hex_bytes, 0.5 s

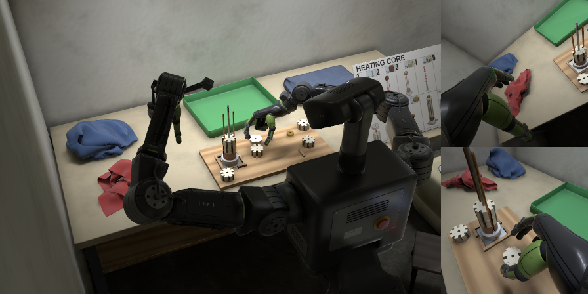R 83 1096 1443, -30 83 -47, -84 1 55, 59, tips 15 10 124, 24 83 125, 6 83 125, -10 40 66, -21 39 59. L -171 853 1185, 0 100 0, 37 0 -93, 96, tips 15 12 123, 21 -106 124, 4 -106 125, -13 -107 122, -28 -104 102. Base. Camera 1180, -3 62 79, 100 4 0

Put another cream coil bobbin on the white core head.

705808942800800800639800800800800800800800800800800800800800800800800800800800800800000800800800800800800800800800800800800800800800800800800
